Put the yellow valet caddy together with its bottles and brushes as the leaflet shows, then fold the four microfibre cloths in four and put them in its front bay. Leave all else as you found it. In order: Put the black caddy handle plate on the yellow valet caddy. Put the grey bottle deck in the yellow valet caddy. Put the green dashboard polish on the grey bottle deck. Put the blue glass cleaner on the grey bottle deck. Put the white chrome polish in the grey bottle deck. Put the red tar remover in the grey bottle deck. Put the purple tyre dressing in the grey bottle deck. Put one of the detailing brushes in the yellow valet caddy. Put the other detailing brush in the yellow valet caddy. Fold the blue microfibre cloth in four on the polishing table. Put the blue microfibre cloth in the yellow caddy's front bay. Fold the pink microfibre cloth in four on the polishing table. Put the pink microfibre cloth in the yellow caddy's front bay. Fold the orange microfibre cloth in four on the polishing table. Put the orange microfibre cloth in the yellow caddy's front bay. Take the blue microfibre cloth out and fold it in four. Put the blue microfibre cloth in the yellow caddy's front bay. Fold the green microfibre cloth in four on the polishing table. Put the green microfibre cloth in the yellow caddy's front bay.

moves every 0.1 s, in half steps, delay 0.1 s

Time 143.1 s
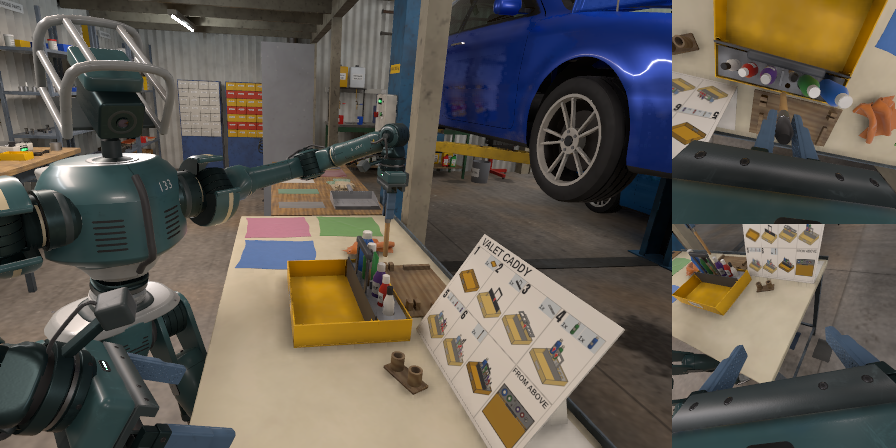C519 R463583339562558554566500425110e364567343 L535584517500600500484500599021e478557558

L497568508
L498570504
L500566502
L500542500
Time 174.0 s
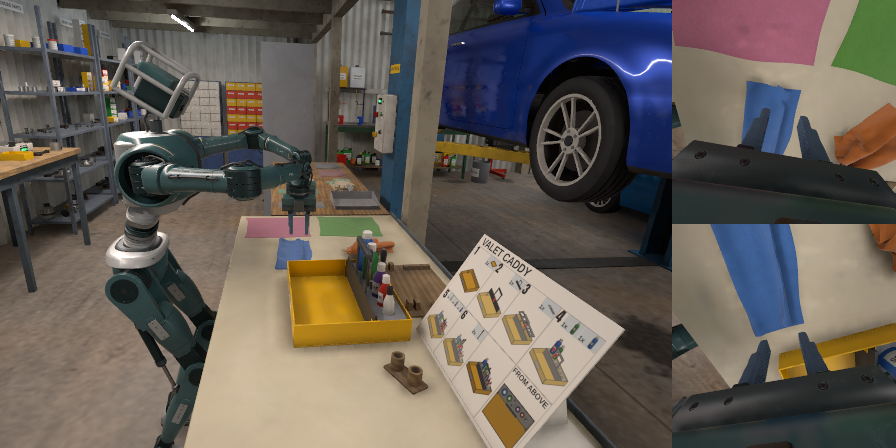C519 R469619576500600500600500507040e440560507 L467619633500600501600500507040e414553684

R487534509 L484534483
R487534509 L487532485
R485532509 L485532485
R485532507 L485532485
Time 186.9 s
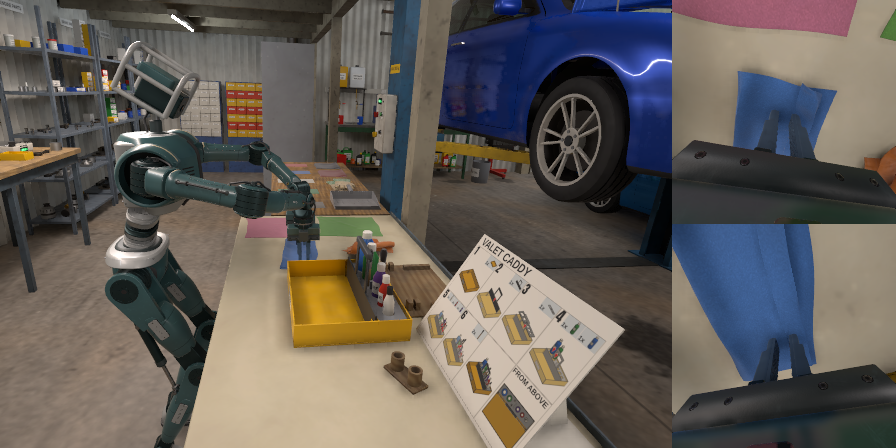C519 R473647583503600500600497508016e442575516 L469646624503600500600497507016e419567676

R500510500 L500510500
R500508500 L500510500
R500510500
R500512500
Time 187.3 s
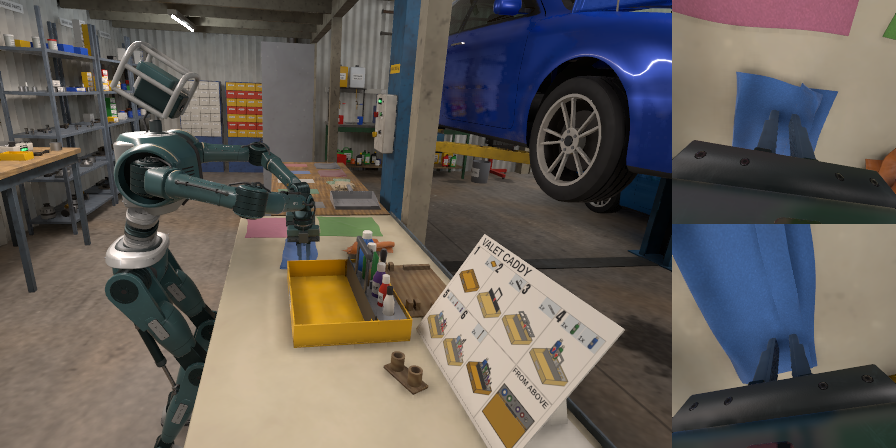C519 R473648583503600500600497508016e442576516 L469647624503600500600497507016e419568676

hold
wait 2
R506510499500500502540 L506510501500500502540
R518510500498502502540 L518510502498500502540
R526508502498502502540 L524510502498500502540
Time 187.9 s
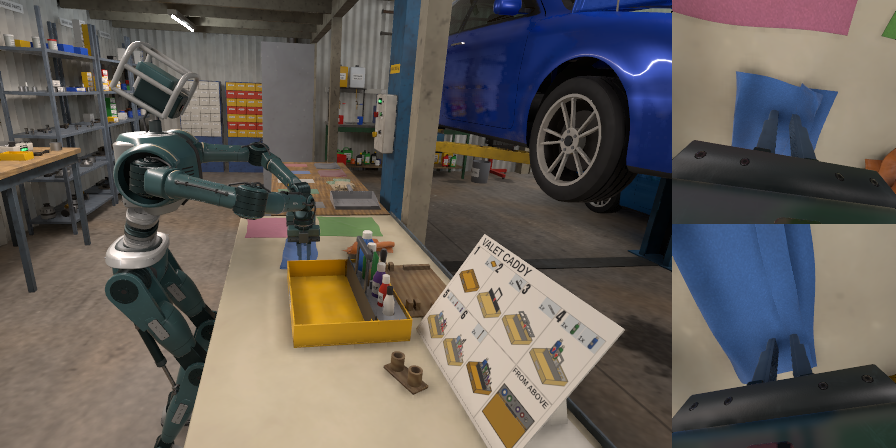C519 R474648583503600501600497507022e442576516 L470647624503600501600497507022e419568676

R524508502500502502540 L524510502500500502540
R522508500500500502540 L520510502500500502540
R520508500500500502533 L518510502500500502535
R516508500 L516510502
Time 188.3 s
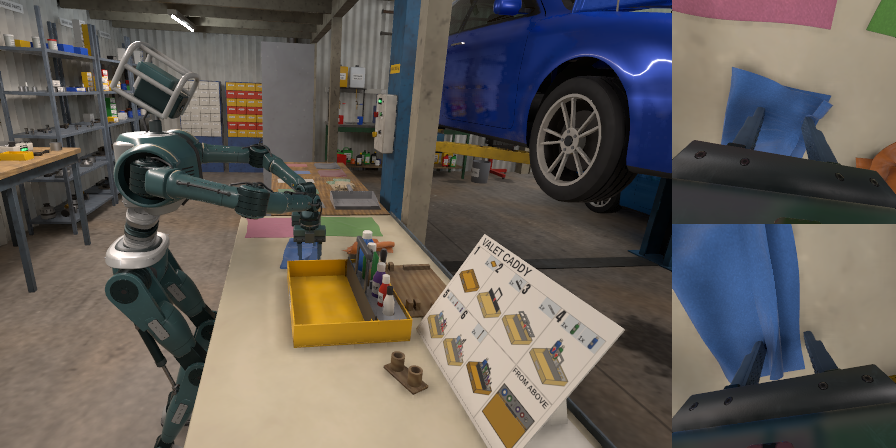C519 R479648584501600500600499507059e442576519 L474647625502600500600498507057e420570673

R512510501 L514510503500500502500
R508510499 L508510501
hold
hold
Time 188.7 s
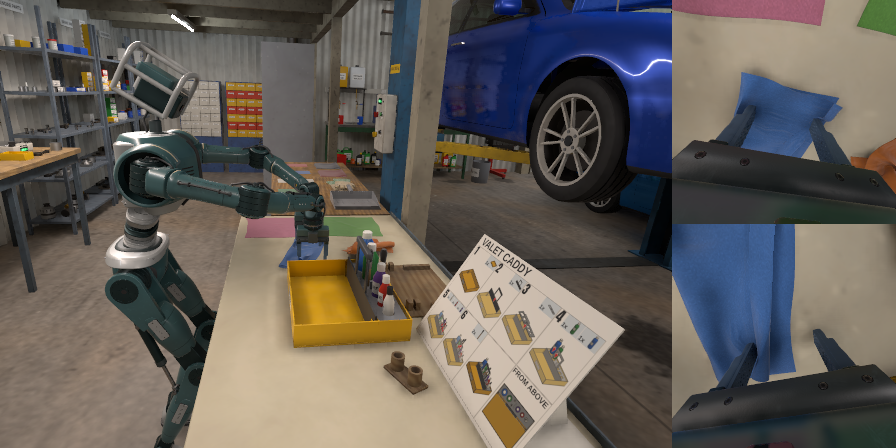C519 R481648584500600500600500506079e443577521 L476647625502600500600498507076e421570671

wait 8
L498510502
L490508501
L482508502
L478508500
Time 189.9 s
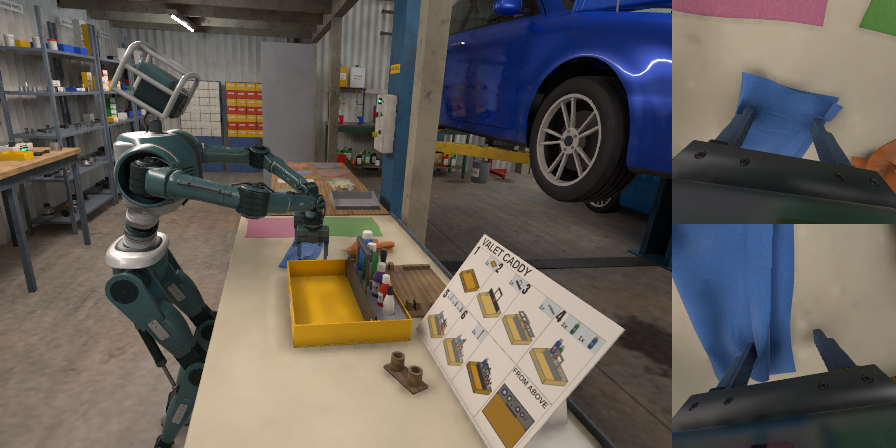C519 R481648584500600500600500506079e443577521 L475647625502600500600498507077e421570671

L478508500
L480508500
L478508500
L478508498
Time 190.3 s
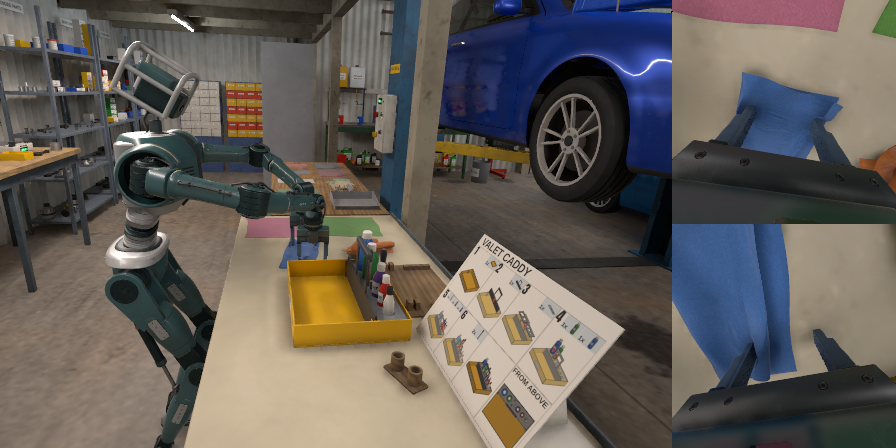C519 R481648584500600500600500506079e443577521 L472647625502600500600498507077e420569674

L482508500
hold
hold
hold
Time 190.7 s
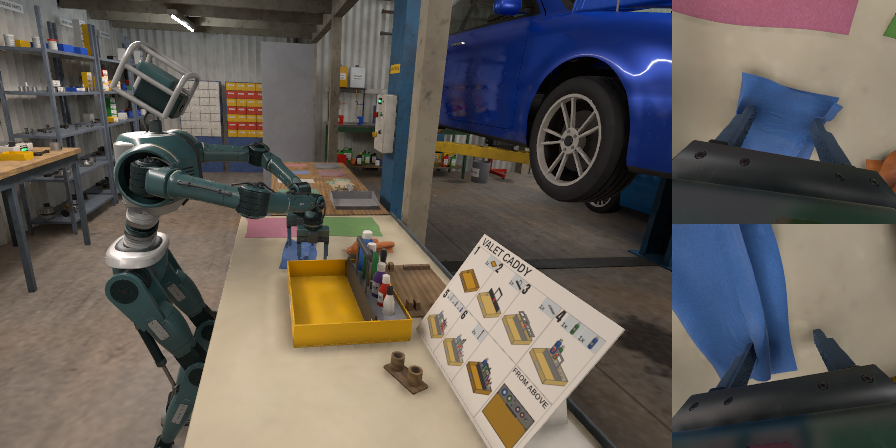C519 R481648584500600500600500506079e443577521 L469647624502600500600498507077e419569676

R506500499 L496500500500500504500
R510492499498498496500 L496490500501500506500
R518480500 L498476500
R522466502500500498500 L500462500
R516448502 L500446502
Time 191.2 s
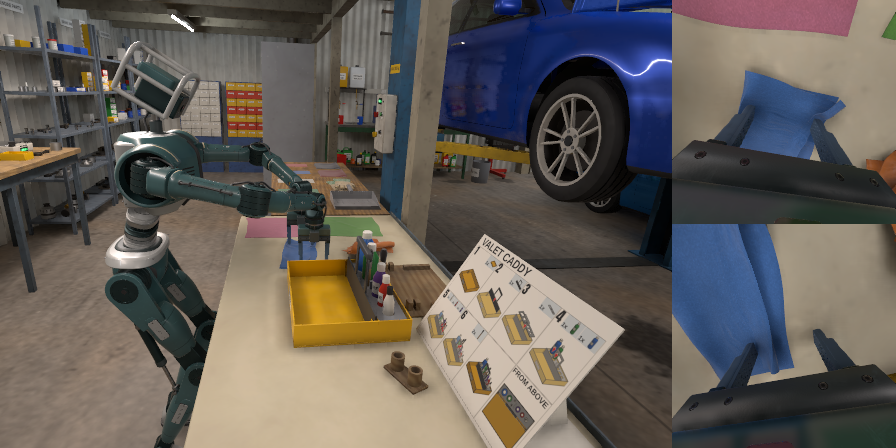C519 R482647584501600499600499507078e443576522 L469645624499600500600501507079e419568676

R502436502 L502436500500500502500
R486426499 L502428500
R472424499 L500430500
R466428499e498460476 L500434500
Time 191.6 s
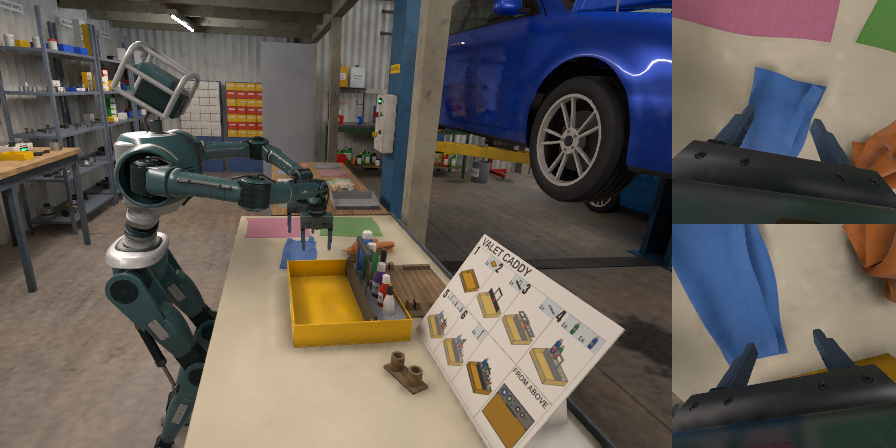C519 R483634584501600500600499507078e443570521 L469632624499600500600501507079e419561677

R466438499e496462480 L500442500e498482502
R478464498 L500466500e496482502
R490488499 Le498488500
L502500500
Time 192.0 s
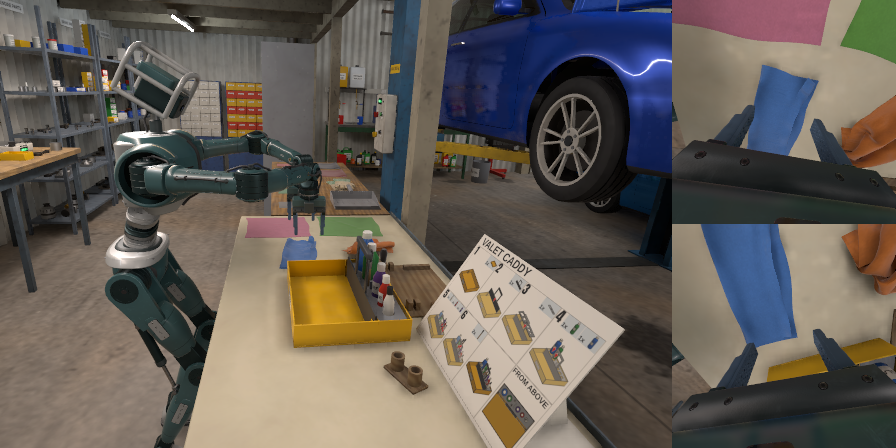C519 R477621584502600500600498507078e443563517 L469621624499600500600501507079e418556678

hold
L500500500
R500500500
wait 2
R498502504500514500462 L497498512500500500462
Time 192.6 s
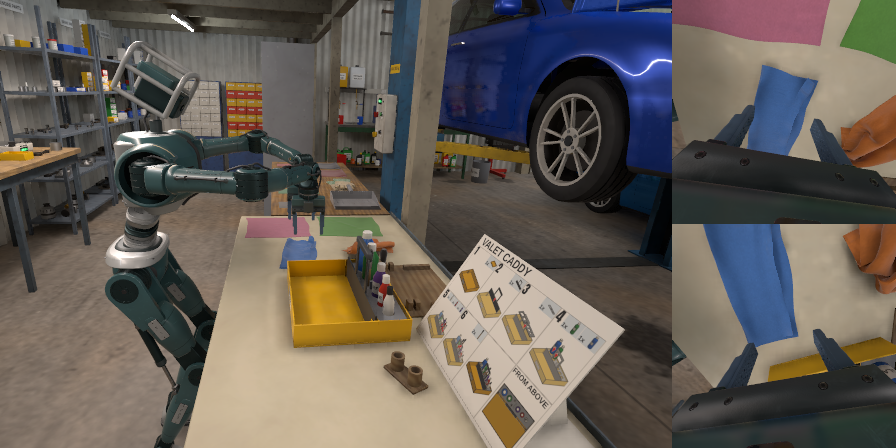C519 R477621583501600499600499507078e443563517 L469621624499600500600501507079e418555678

R497504508500528500500 L492496523500498500500
R495504511500534500500 L491496531
R495504509502534500500 L491496529
R495504509502534500500 L491494529500498500500
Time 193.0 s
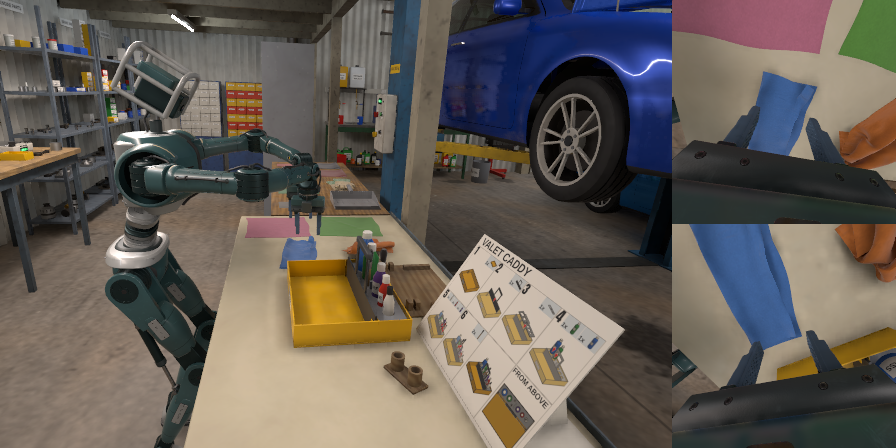C519 R476622585501600499600499491056e443564518 L468620628499600500600501508061e416555681

R495504509500534500500 L491494529
R495504511500534500500 L491496529500498498500
R495504509500534500500 L491496529
R495504509500534502500 L491496529500498500500
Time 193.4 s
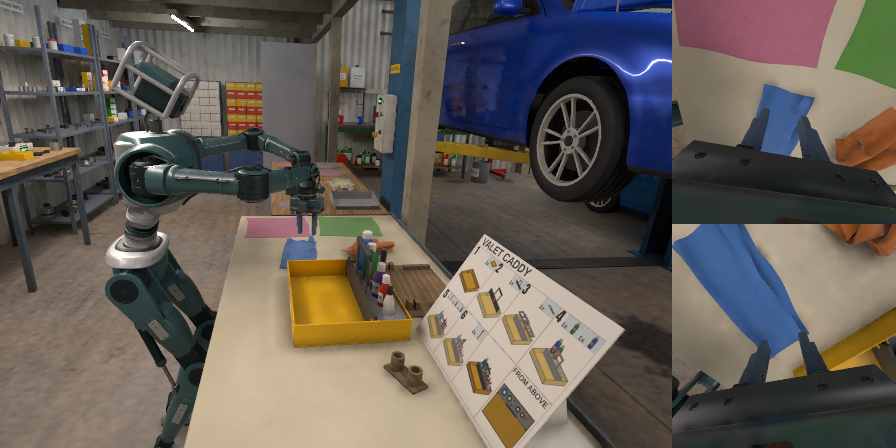C519 R475623587501600499594499467040e443565519 L466619634499600500600501509041e413554686

R495504509500534502500 L491496529
R495504509502534500500e502498504 L491496529500498500500
R495504509502534500500e502496502 L491494529500498500500
R495504509500534500500e503500506 L491494529
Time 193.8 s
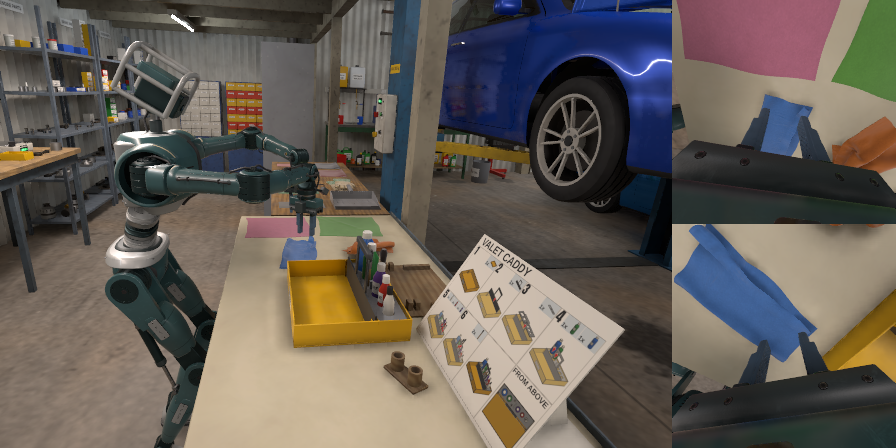C519 R474623588500600500583500445040e443565520 L464618640500600500599500510041e410554691

R495506509500534500500e503504508 L491496529500498500500
R495506509500534500500e503502506 L491496529
R495506511500534500500e500502504 L491494529500498500500
R493512515500534500500e503502512 L489494529
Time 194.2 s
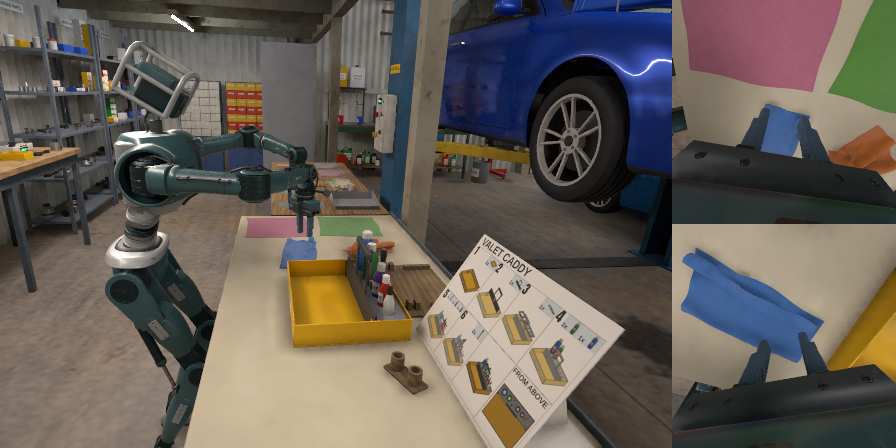C519 R473624590500600500567500426040e444565521 L462617646500600500599500512041e406553696

R492520519500534500500 L491496529500498500500
R492522523500534500500 L491496531
R492524523500532500500 L491496529500498500500
R492522523502534500500 L491494529
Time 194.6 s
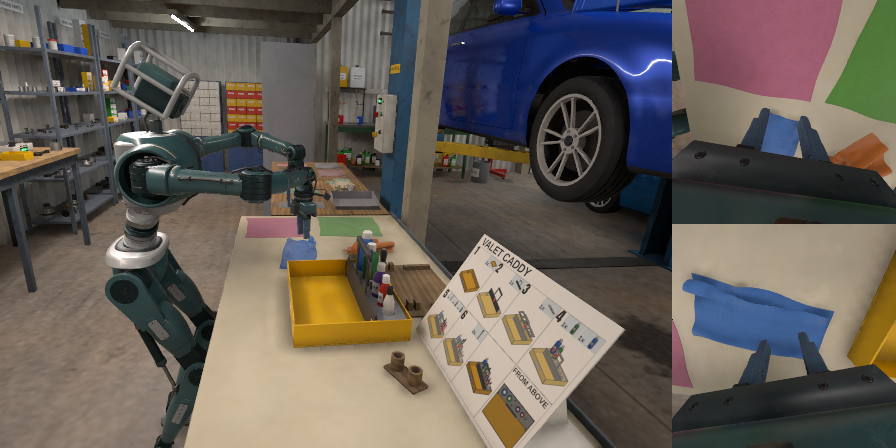C519 R472628594500600500547500412040e444566524 L460616653500600500599500513041e402553700

R492522523502534500500 L491494529500498500500
R492524521500534500500 L491494529
R492524521500534500500 L491496529500498500500e479492516
R492524523500534500500 L491496529
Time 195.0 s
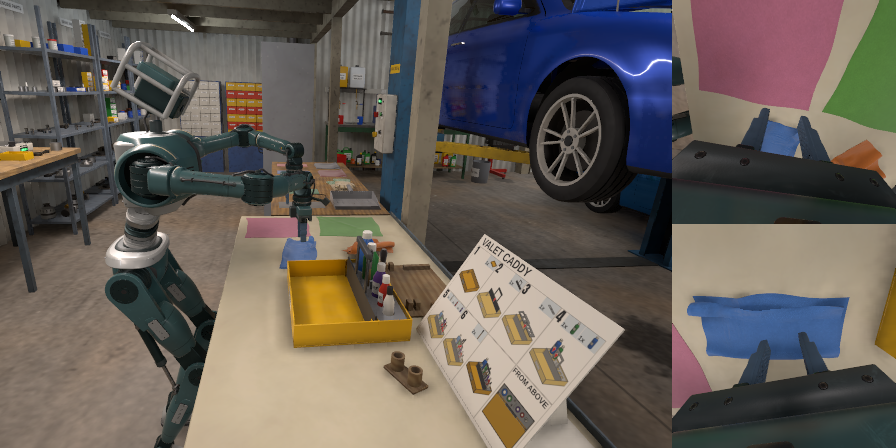C519 R470633599500600500524500403040e444569528 L458615659500600500599500514041e398553704

R492526521500532500500 L491496529500498500500
R495548515500520500500 L491494529
R499566506500508500500 L492494527500498500500
R498552500500502500500 L496496516
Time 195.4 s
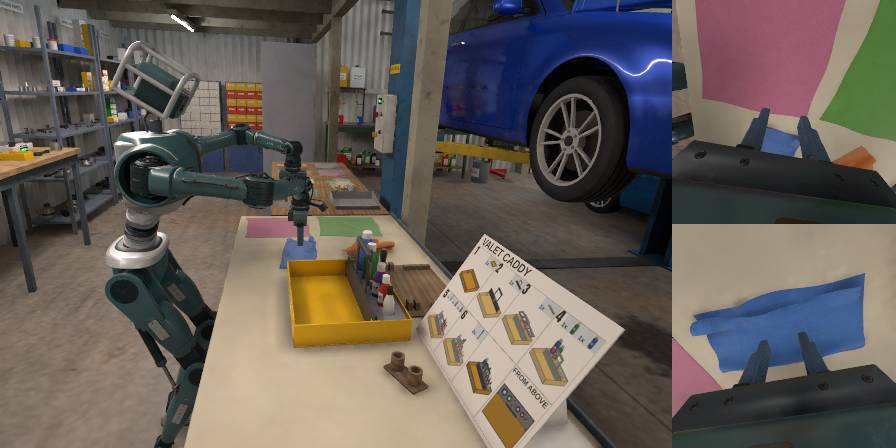C519 R469639603500600500503500400040e444573532 L456614665500600499599500515041e394553707

R500520500
hold
hold
hold
R500502500
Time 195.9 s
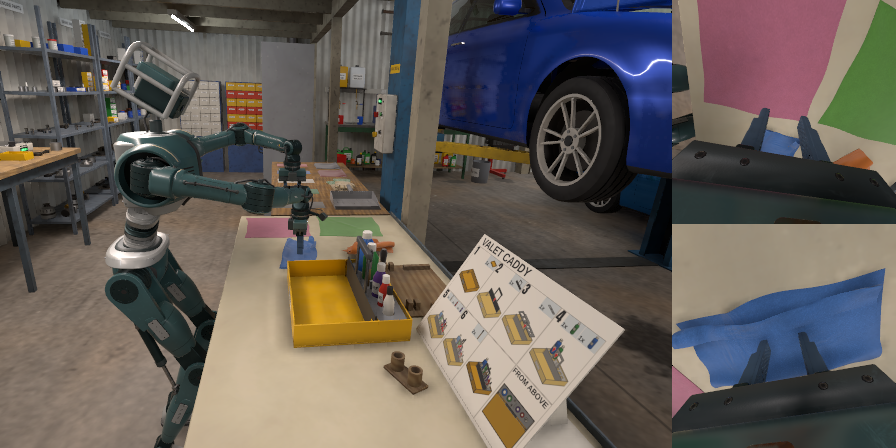C519 R468646603500600500502500400040e444577533 L455613667500600499599500516041e393553708

R500504500
R500506500
R500508500
R500508500
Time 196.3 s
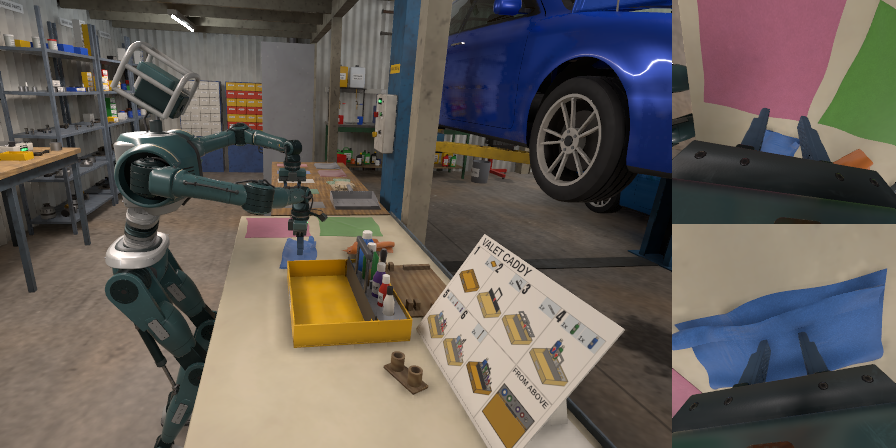C519 R468647603500600500502500400040e444577533 L455613667500600499599500516041e393553708

R500506500
R500504500
hold
hold
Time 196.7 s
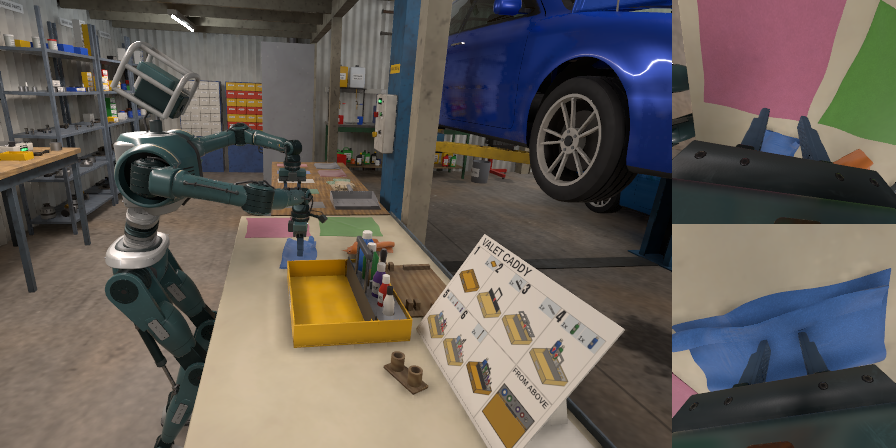C519 R468648603500600500502500400040e444578533 L455613667500600499599500516041e393553708

hold
R500502500500500500497
hold
R500504500500500500497
R500506500
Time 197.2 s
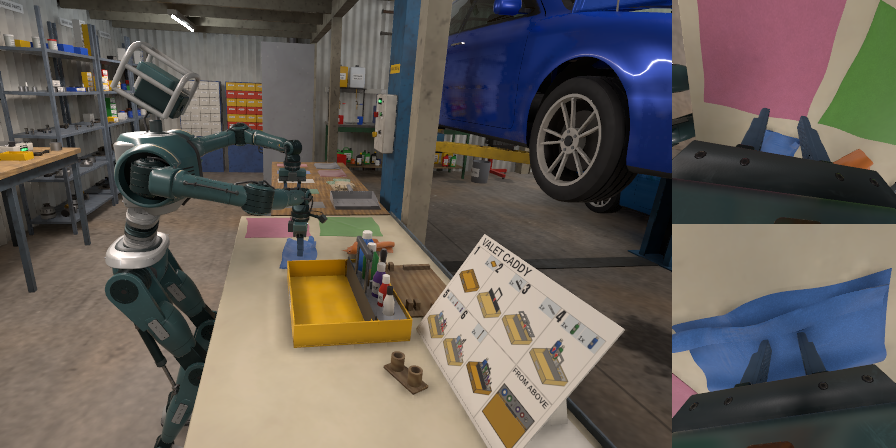C519 R468648603500600500502500400035e444578533 L455613667500600499599500516041e393553708

R500506500500500500497
hold
R500506498500500500497
hold
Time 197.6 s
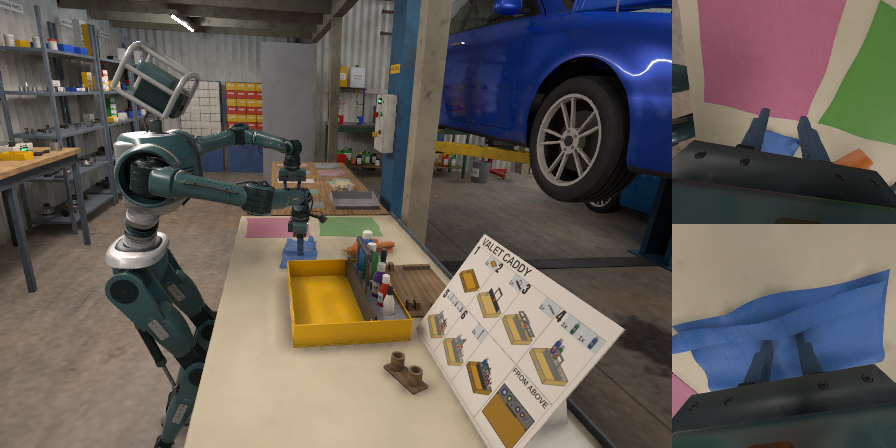C519 R469648603500600500502500400030e444578533 L455613667500600499599500516041e393553708

R500508498500500500497
hold
R498506500500500500497
hold
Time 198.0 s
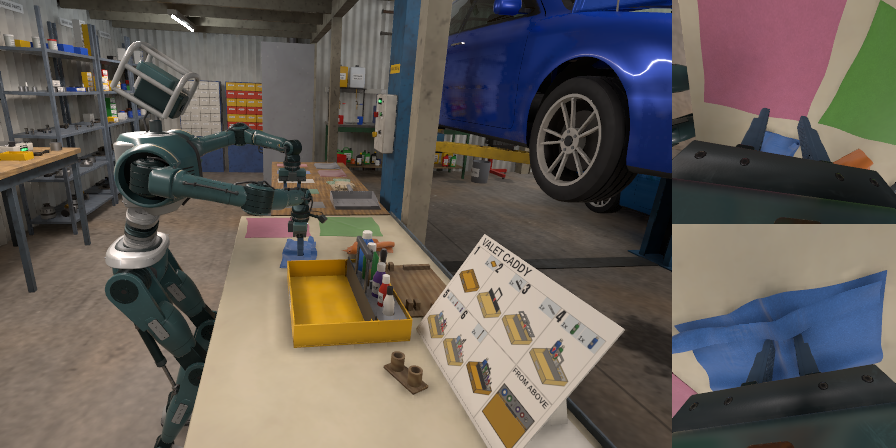C519 R469648603500600501502501400025e443578533 L455613667500600499599500516041e393553708

R500506500500500500497
hold
R500508498500500502497
hold
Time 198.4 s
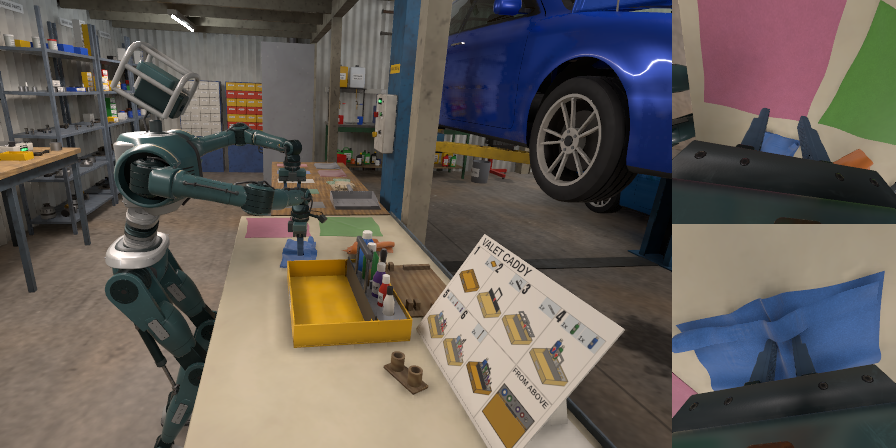C519 R469648603501600501502501400020e444578533 L455613667500600499599500516041e393553708

R500506498498500500497
hold
R498506500500500500497
hold
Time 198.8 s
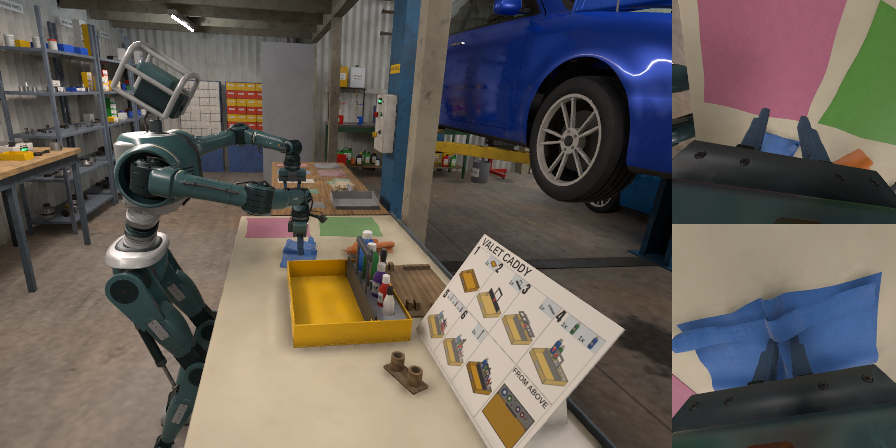C519 R469648603500600500502500400015e444578533 L455613667500600499599500516041e393553708

R500508500500500500497
hold
R500506500500500500497
hold
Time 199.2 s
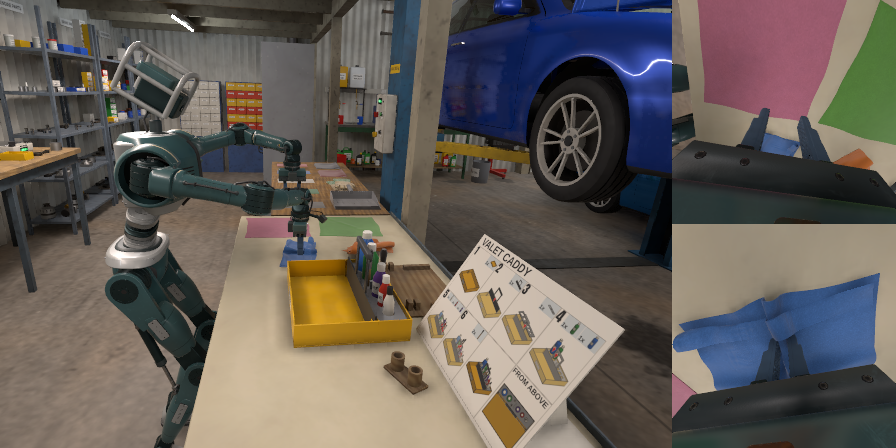C519 R468648603501600500502500400011e443578533 L455613667500600499599500516041e393553708

R500508498500500502497
hold
hold
R500506498
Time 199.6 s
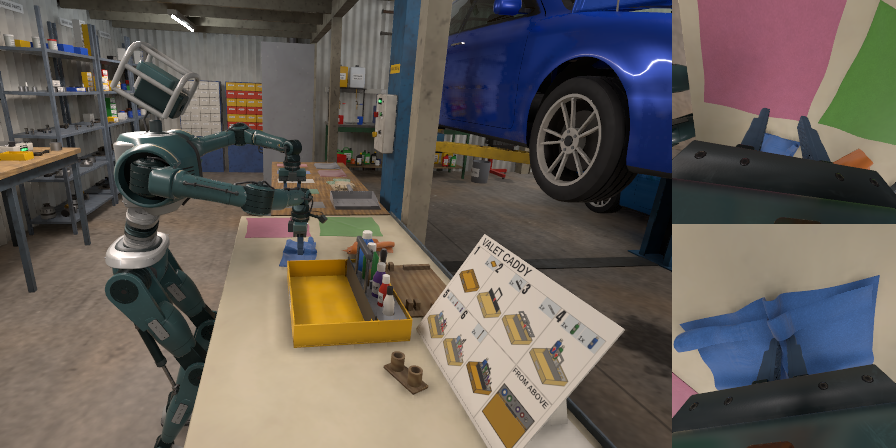C519 R468648603500600501502501400010e443578533 L455613667500600499599500516041e393553708

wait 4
R500500498498502500495
R500490498
R500478500
R500468500
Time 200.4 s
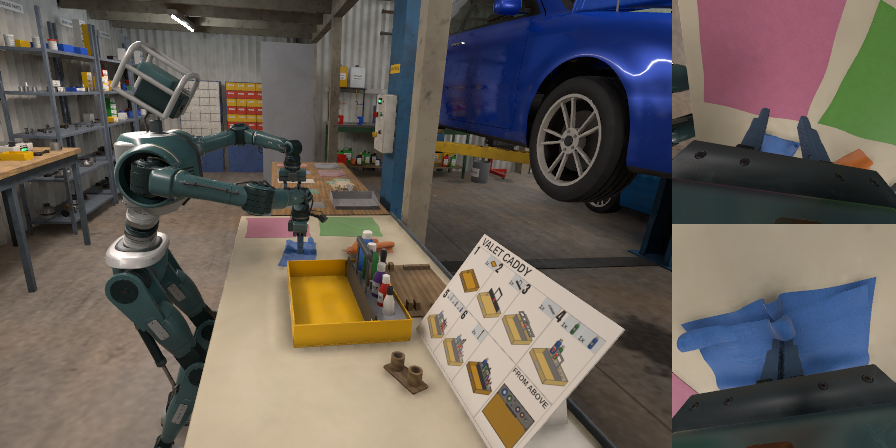C519 R468647603500600500502500400004e444578533 L455613667500600499599500516041e393553708

R498460500
R500454500
R500448502
R500446502
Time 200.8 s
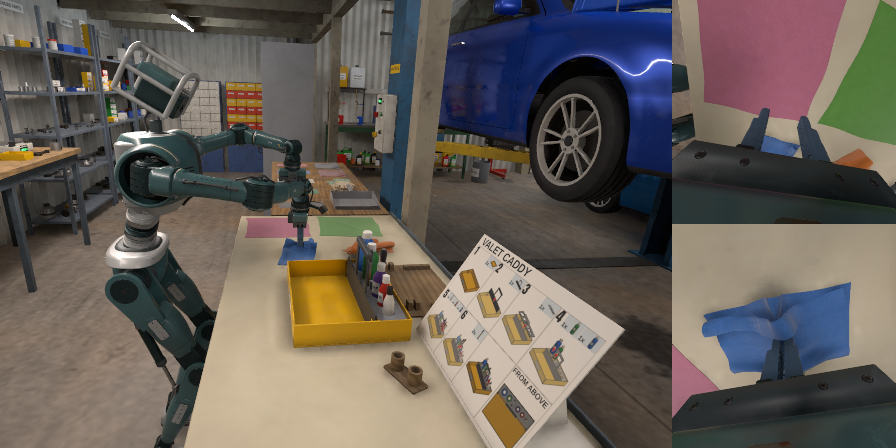C519 R468638603500600500501500400004e444574532 L455613667500600499599500516041e393553708

R500440500
R498438500e502464496
R498438500
R500438500
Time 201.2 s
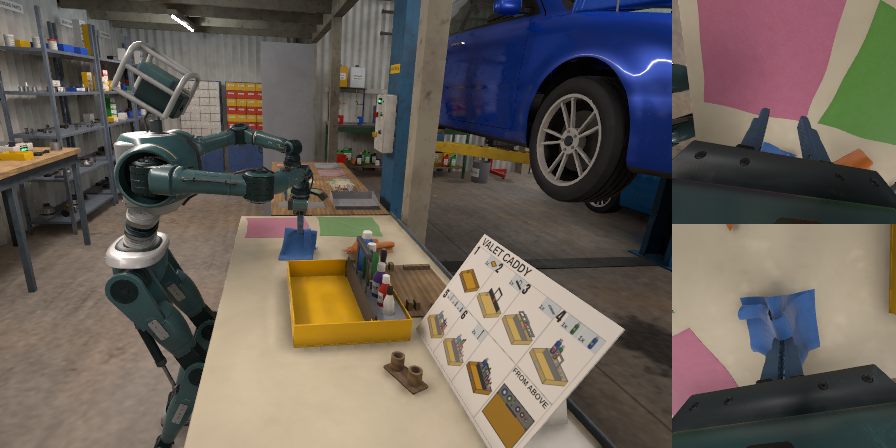C519 R468626603500600500502500400004e445568532 L455613667500600499599500516041e393553708

R500440500
R500442500
R500448500
R500458502
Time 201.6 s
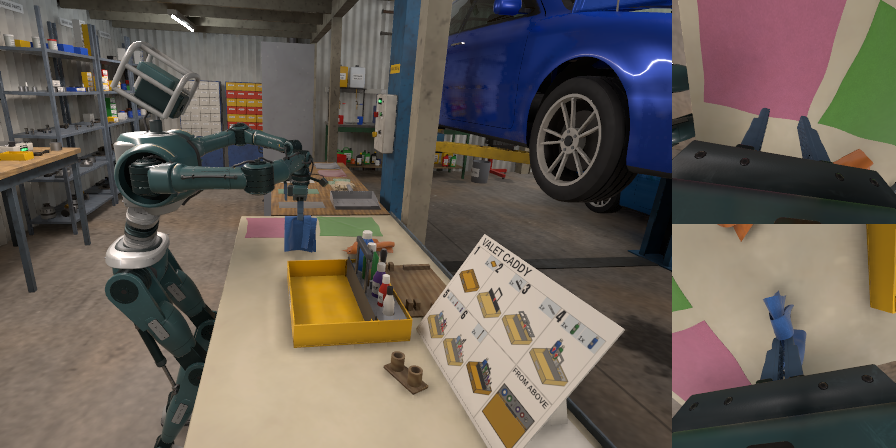C519 R468613603500600500501500400004e445562532 L455613667500600499599500516041e393553708

R500476500
hold
R500500500
hold
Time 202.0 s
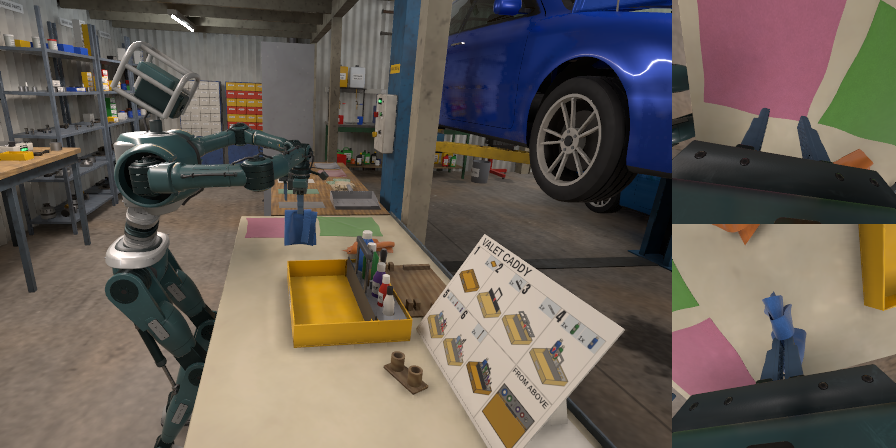C519 R468609603500600500502500400004e444560532 L455613667500600499599500516041e393553708

hold
hold
hold
hold
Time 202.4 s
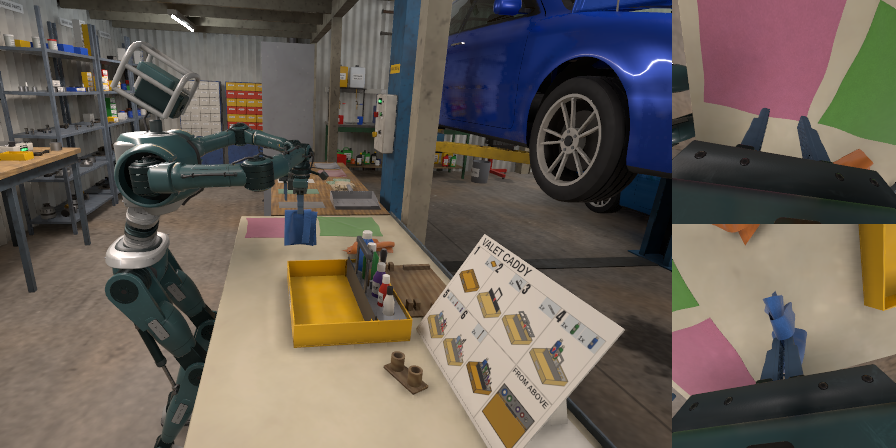C519 R468609603500600500502500400004e444560532 L455613667500600499599500516041e393553708

hold
hold
hold
hold
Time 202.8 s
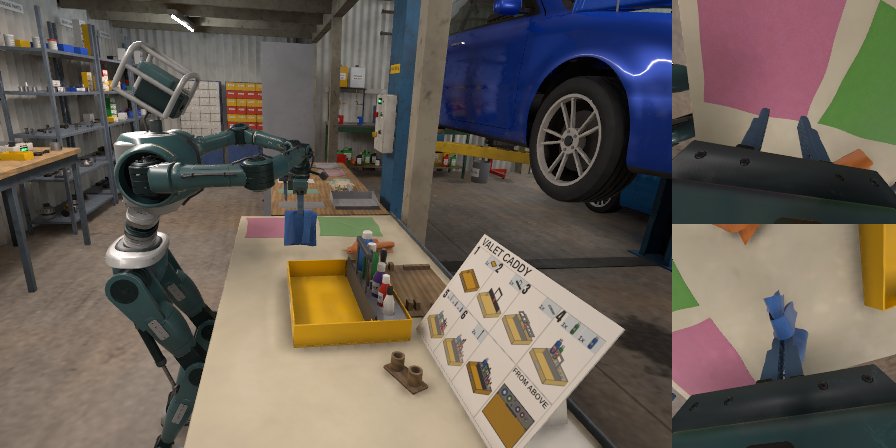C519 R468609603500600500502500400004e444560532 L455613667500600499599500516041e393553708

hold
hold
hold
hold
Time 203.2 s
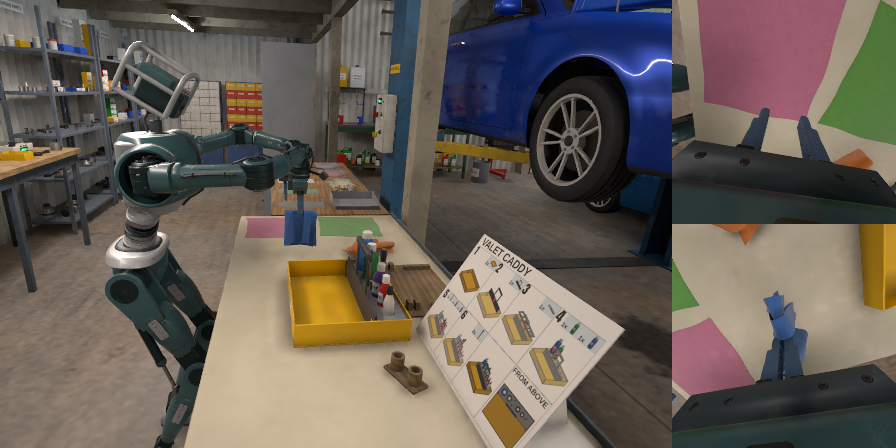C519 R468609603500600500502500400004e444560532 L455613667500600499599500516041e393553708

hold
hold
hold
hold
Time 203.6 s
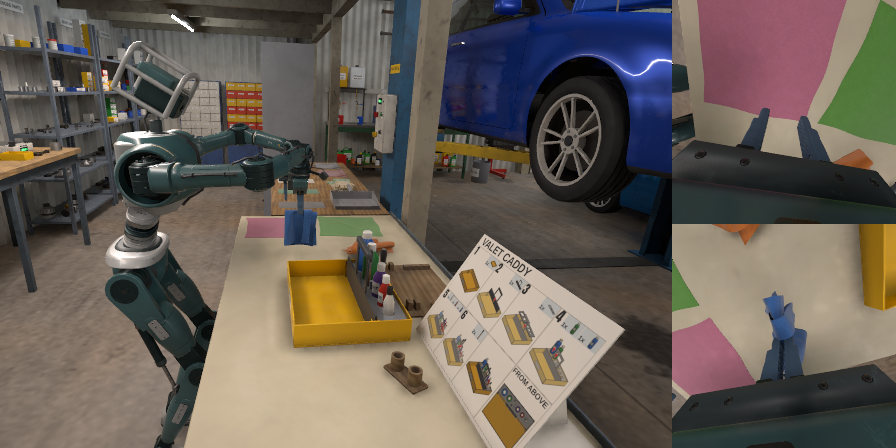C519 R468609603500600500502500400004e444560532 L455613667500600499599500516041e393553708

hold
hold
hold
hold
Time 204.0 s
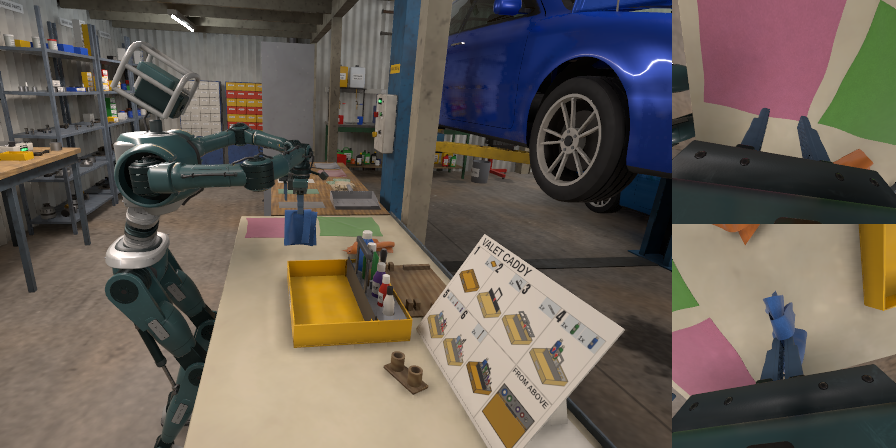C519 R468609603500600500502500400004e444560532 L455613667500600499599500516041e393553708

R508478479
R518458458502498500500
R525450445502496500500e494470454
R523458444e494476460
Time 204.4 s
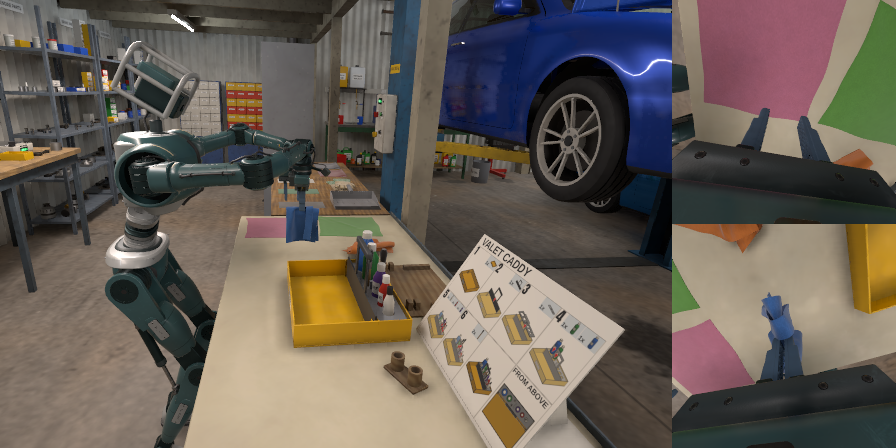C519 R471604597500600500503500400004e444558529 L455613667500600499599500516041e393553708

R524470439500496500500e492484453
R526482433500496500500e491494451
R527486429500496500500 L500500500
R527486429
